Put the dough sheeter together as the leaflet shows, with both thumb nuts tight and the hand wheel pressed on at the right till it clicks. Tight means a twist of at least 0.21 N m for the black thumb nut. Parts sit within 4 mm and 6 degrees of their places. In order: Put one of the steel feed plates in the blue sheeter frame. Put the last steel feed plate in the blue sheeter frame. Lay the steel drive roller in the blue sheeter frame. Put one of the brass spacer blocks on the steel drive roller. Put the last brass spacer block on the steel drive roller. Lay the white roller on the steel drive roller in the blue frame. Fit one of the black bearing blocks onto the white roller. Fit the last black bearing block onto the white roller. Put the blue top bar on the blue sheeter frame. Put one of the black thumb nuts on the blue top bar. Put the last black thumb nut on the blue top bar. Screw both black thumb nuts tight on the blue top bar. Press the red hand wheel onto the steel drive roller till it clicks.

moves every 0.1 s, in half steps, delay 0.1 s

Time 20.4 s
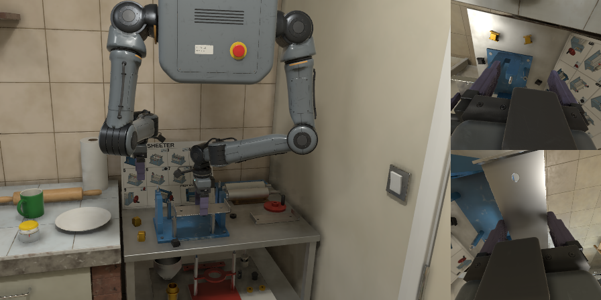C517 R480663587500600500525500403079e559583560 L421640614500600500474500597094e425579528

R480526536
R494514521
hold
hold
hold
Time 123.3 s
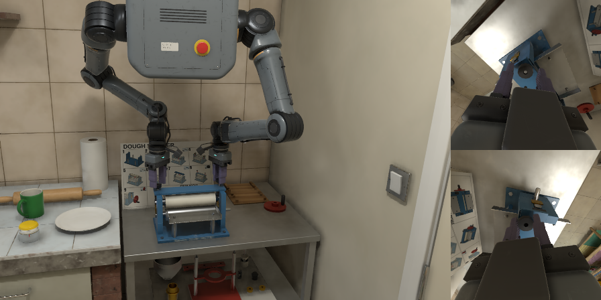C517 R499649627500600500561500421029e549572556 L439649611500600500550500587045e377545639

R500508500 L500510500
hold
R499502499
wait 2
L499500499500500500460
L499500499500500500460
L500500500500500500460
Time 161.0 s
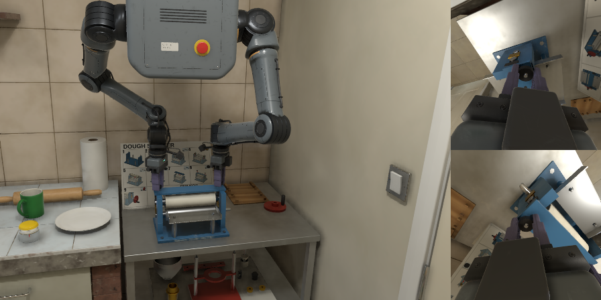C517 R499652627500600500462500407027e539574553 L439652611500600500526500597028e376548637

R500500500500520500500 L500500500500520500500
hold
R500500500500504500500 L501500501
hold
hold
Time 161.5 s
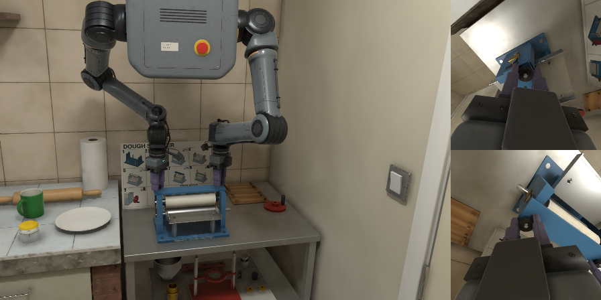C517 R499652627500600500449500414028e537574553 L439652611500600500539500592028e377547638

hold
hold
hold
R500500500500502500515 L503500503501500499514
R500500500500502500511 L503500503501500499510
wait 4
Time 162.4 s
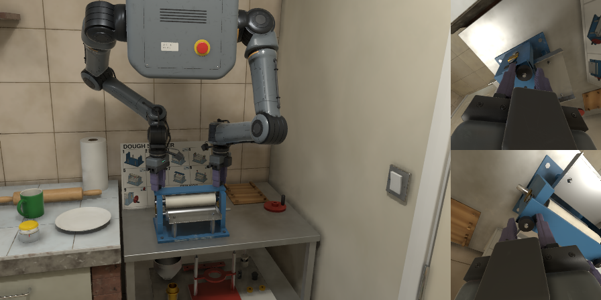C517 R499652627500600500449500414039e536574553 L439652612500600500540500592038e377547638

R500492500 L499496499
R499468501499498499500 L494482500
R506450505497494494500 L487468505
R536456520491480481500e624504622 L481464512
R568472536485466467500e613496648 L471466514
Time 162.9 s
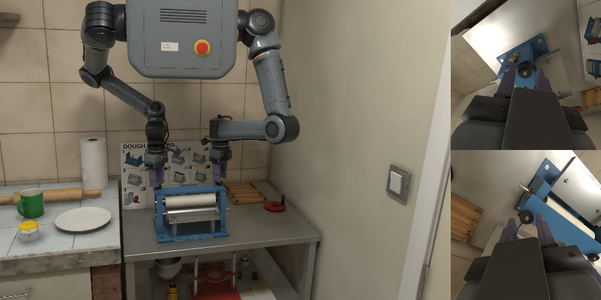C517 R502644629507600497455500411039e555575568 L436646612500600500540499592038e373543639

R593486550483460457500 L460468517
R598496556484458453500 L447472519
R602508561488458454500 L439480522
R602520564491462456500 L436486525e431468472
R596536558494466462500 L435492527e426476456
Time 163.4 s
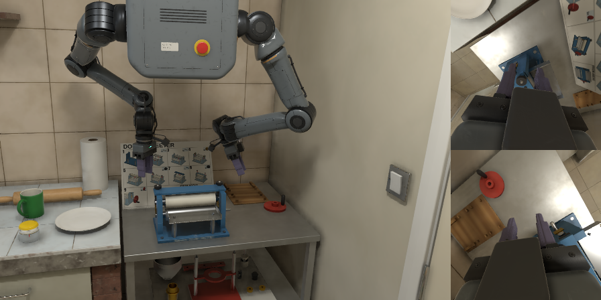C517 R529644644549587496492500400039e571570598 L422639618500600500540500592038e358533636

R589548557500470467500 L433498528e432474456
R583558555502476474500 L432502527e443468464
R577564552501480479500 L433504528e450470465
R571568550502482480500 L440508524
R569568550505482483500 L446512521
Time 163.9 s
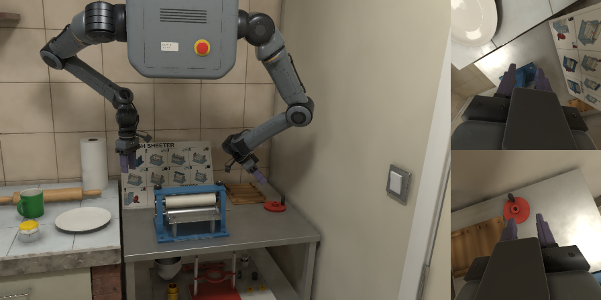C517 R552661659569572509514499401039e569569608 L404640626500600500540500592038e342526626

R564564546505484486500 L453512519
R557556539504486487500 L461512516
R544544532504488490500 L468514514
R532530524502492491500 L474512511
R517516511 L486506506
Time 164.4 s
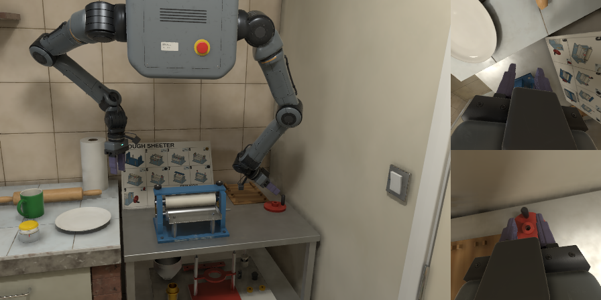C517 R565674669575563520526500403039e562571613 L395643630500600500540500592038e338524622

L496502502
R501500499
hold
R499502501500500500516
R499514499
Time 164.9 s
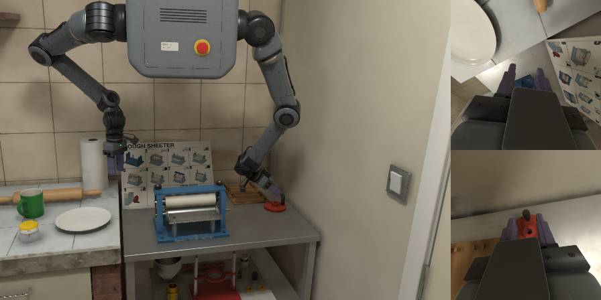C517 R567675669576562520526499404039e560572614 L393644630500600500540500592038e337523621

R499528499501500501500
R499536499
R500540500
R499538501
R497532500
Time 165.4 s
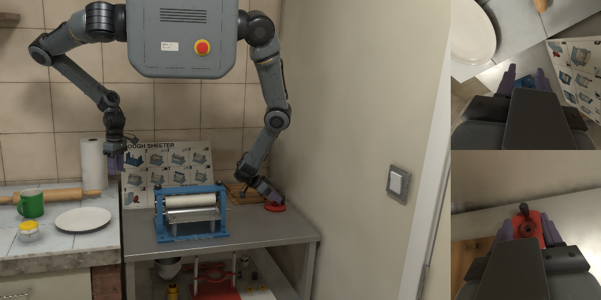C517 R567685669576562521526500403055e549576615 L393644630500600500540500592038e338523621

R500524500
R500518500
R500510500
hold
hold
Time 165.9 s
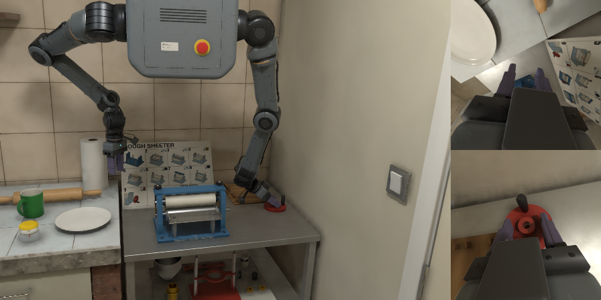C517 R566689669576562521526500404055e542577617 L394644630500600500540500592038e338523621

R500500500500500500460
R500500500500500500460
R500500500500500500460
hold
R500500500
R500500500500500500460
hold
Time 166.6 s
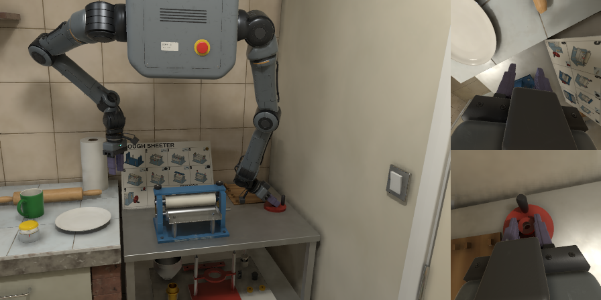C517 R567689669576562521526500403032e542577617 L393644630500600500540500592038e337523621

hold
R500496500
R499474501e552490494
R497450497499500501500e586480487 L500500500
R485448478495500514500
R463456460493500526500
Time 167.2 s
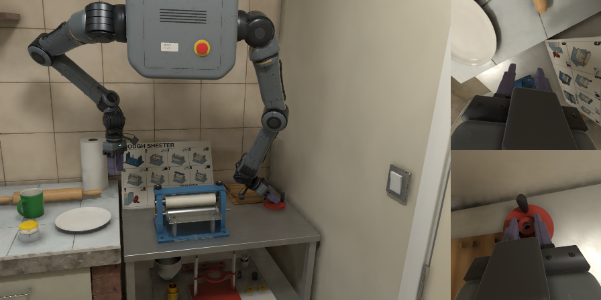C517 R565682669574564520526500404032e558574613 L393644631500600500540500592038e337523621

R456468454491500530500
R457480458491500533500
R462490465490500534500
R465494467490500534500
R465496470492502536500
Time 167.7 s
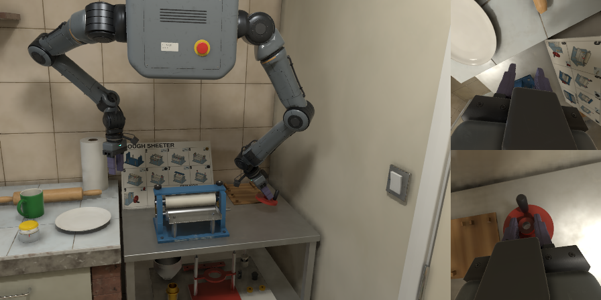C517 R554676657550585514527500404032e569571593 L393644630500600500540500592038e337523621

R466498469492500536500e487504426
R466500469490500534500e478506433
R466500472489500536500e465512438
R468500473490500537500
R470500470490500534500
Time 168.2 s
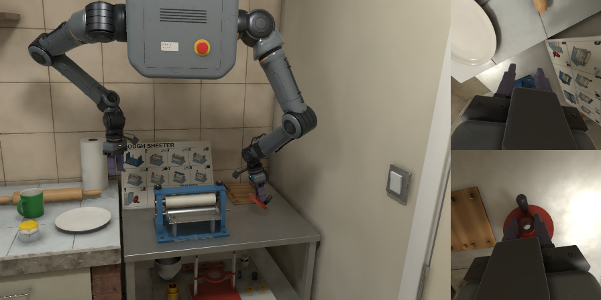C517 R544676649518598505527500404032e562574575 L393644630500600500540500592038e337523621

R469500472490500534500
R466500472490500534500
R468500470489502536500e460514499
R466500469489500536500
R465500470490500534500
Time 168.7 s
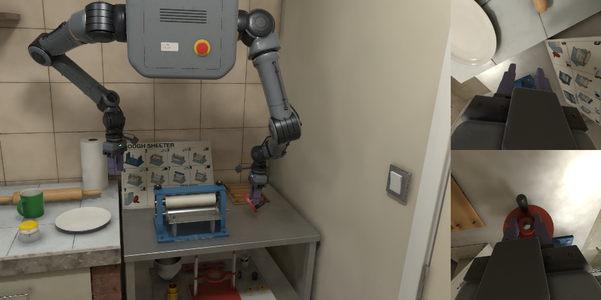C517 R536676641488599497526500403032e551577571 L393644630500600500540500592038e337523621

R462502468489500536500
R462504468489500536500
R463504466490500534500
R465508465491500533500
R466508466493500529500
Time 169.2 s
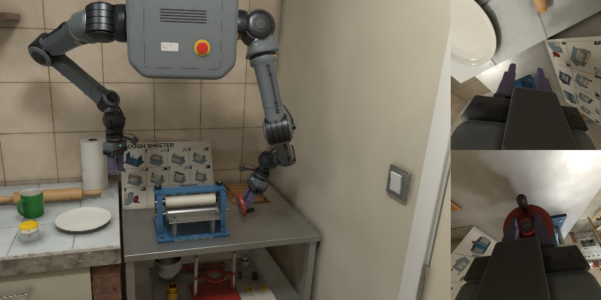C517 R526677632456589488526500403032e547579576 L393644630500600500540500592038e337523621

R471508473494500521500
R478508480495500517500
R490504488
hold
hold
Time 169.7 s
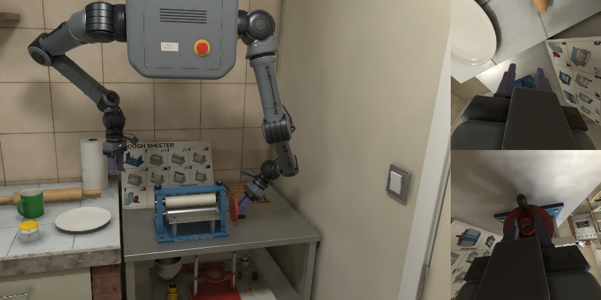C517 R519680626440579485526501403032e547580580 L393644630500600500540500592038e337523621

R500498500499500501500
hold
hold
R500500500
R496500499
R492498500
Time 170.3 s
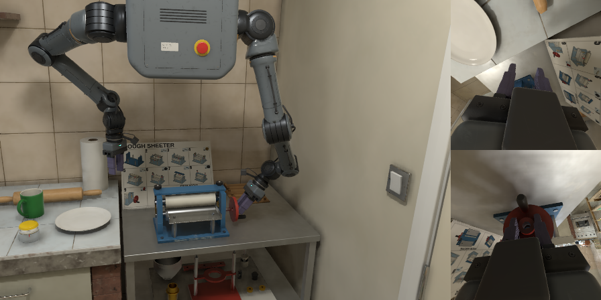C517 R519680625440578484526500403032e547580581 L393644630500600500540500592038e337523621

R489498498
R490498496
R490498496
R491498498
R490498499
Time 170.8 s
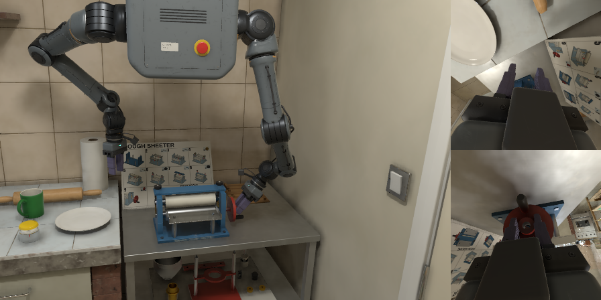C517 R516679625440578484526500403032e546580579 L393644630500600500540500592038e337523621

R490498496
R488500495
R490500496
R490500496
R490498496
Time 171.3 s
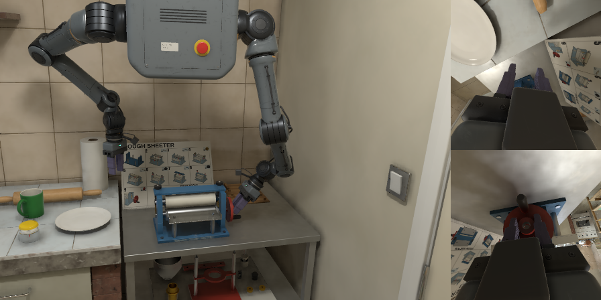C517 R513679624440578484526500403032e544580578 L393644631500600500540500592038e337523621

R490498496
R490500496
R490500496
R488500495
R488500495
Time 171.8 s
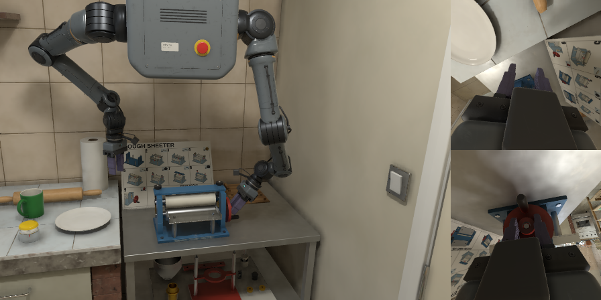C517 R512679624440579484526500403032e543580577 L394644631500600500540500592038e337523621

hold
hold
hold
R494500497
R499500499
R506500500
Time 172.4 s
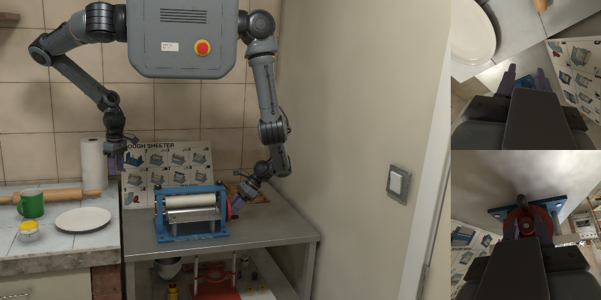C517 R512679624440579484526500403032e543580577 L393644630500600500540500592038e337523621

R508500500
R510500501
hold
hold
R503498500500500500500
hold
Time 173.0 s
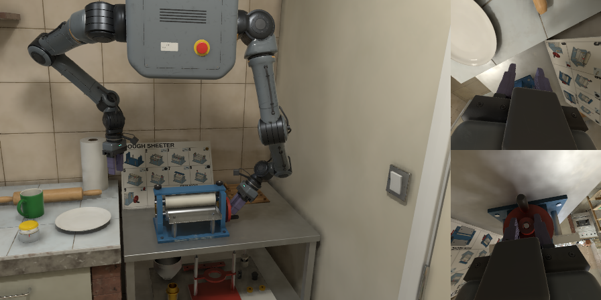C517 R512679624439578484526500403032e543580577 L393644630500600500540500592038e337523621

hold
hold
R500498500
hold
hold
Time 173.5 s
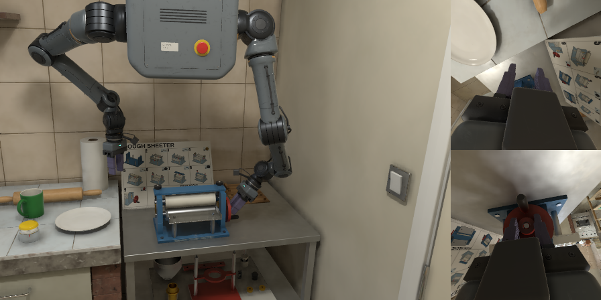C517 R512679624439578484526500403032e543580577 L393644630500600500540500592038e337523621

hold
R500500500500500500523
hold
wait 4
R506496500
R523478505
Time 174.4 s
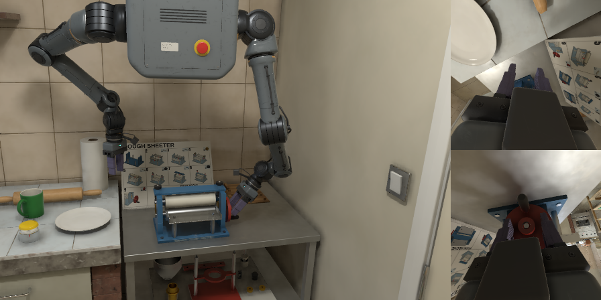C517 R512679624439578484526500403055e544580577 L393644630500600500540500592038e337523621

R541460511e544488494
R549448512e565480495
R546444512500498500500e565478495
R534452510e557478498
R524466506e544482500
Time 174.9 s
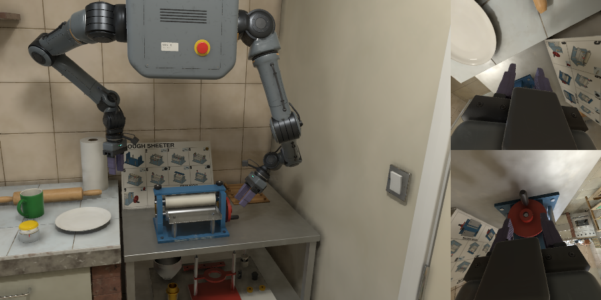C517 R522667627440578484526501403055e558576576 L393644630500600500540500592038e337523621

R514482502e524490500
hold
hold
hold
hold
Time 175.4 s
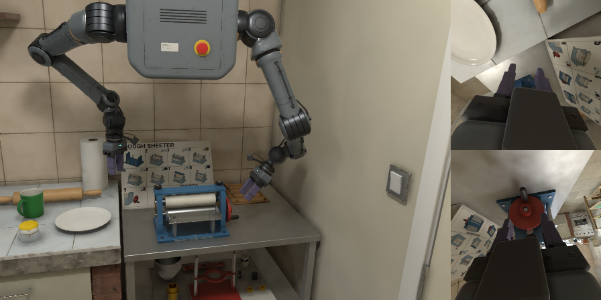C517 R525664627440578484526500404055e561574576 L393644630500600500540500592038e337524621

hold
hold
hold
hold
hold
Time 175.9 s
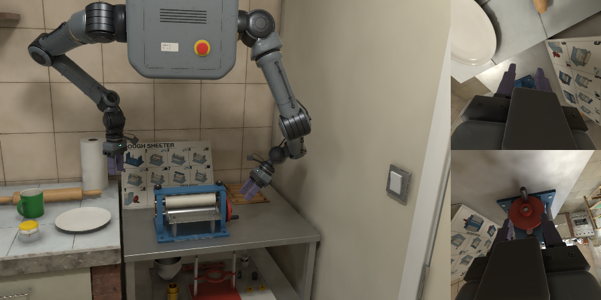C517 R525664627440578484526500404055e561574576 L393644630500600500540500592038e337524621

hold
hold
hold
hold
hold
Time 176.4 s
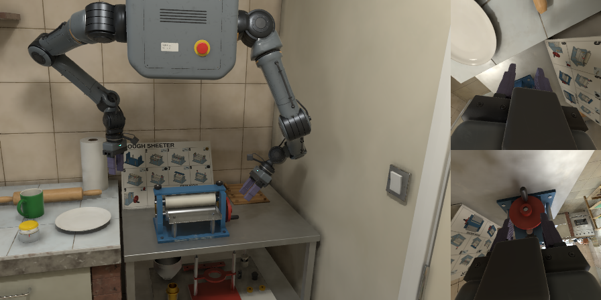C517 R525664627440578484526500404055e561574576 L393644630500600500540500592038e337524621

done
